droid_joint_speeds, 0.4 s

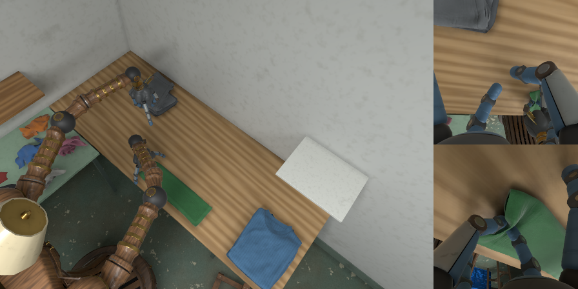R joints -14 85 -110 56 -87 81 -20, 685 203 821, 0 -19 -98, 2 -98 19, 4, tips 0 -10 179, 119 0 176, 0 14 180, -118 0 176. L joints 36 94 -89 46 -85 86 -25, 918 418 1051, 12 -8 -99, 80 -58 14, 28, tips 0 24 179, 146 0 157, 0 -23 178, -146 0 158. Torso joints 302. Base. Camera 303 -539 2520, 41 28 -87, 65 -76 6

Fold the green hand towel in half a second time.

[0.04, 0.04, 0.01, 0.07, 0.01, 0.02, 0.02, 1.00, 0.000, 0.000, 0.000, 0.000, 0.000, 0.000, 0.000, 0.000, 0.000, 0.003, 0.000, 0.002, 0.00, 0.00, 0.00, 0.01, 0.00, 0.00, 0.00, 0.86, 0.000, 0.000, 0.000, 0.000, 0.000, 0.000, 0.000, 0.000, 0.000, 0.000, 0.000, 0.000, 0.000, 0.000, 0.000, 0.000]
